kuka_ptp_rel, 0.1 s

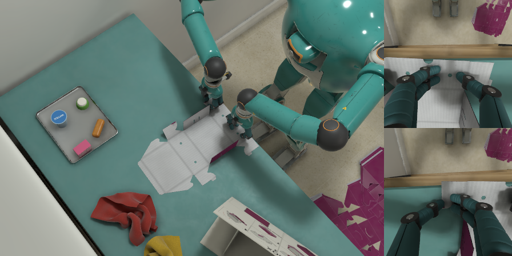R joints 83 50 -67 106 77 -88 -19, 452 -113 17, 0 -1 -100, -4 100 -1, 10, tips 0 -15 146, 12 12 146, -12 12 146. L joints 109 42 -98 103 91 -66 -8, 442 42 17, 1 0 -100, 3 100 0, 29, tips 0 24 145, 12 -22 146, -12 -23 146. Torso joints 437. Base. Camera 1073 481 1624, -28 -31 -91, -79 61 4

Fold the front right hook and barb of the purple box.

R: PTP_REL {A1 -0.48, A2 0.41, A3 0.64, A4 0.17, A5 0.49, A6 0.84, A7 -0.40}
R: GRIP(11.8)
L: PTP_REL {A1 0.02, A2 -0.06, A3 0.01, A4 -0.04, A5 0.02, A6 -0.03, A7 0.02}
L: GRIP(38.9)
